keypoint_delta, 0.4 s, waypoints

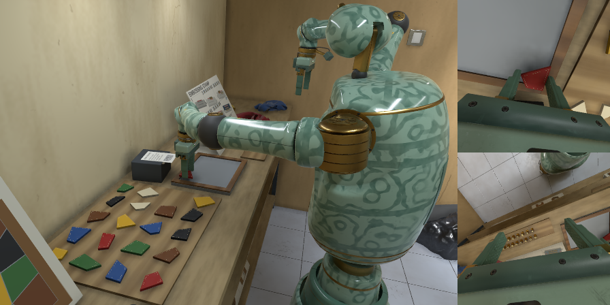R 297 274 1267, 0 100 0, -43 0 -90, 110. L -122 542 1060, 0 100 0, -27 0 -96, 47. Base. Camera 585, 2 40 92, 100 -4 0

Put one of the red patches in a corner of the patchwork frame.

R500500500 L500504501500500504498500495 B500500500
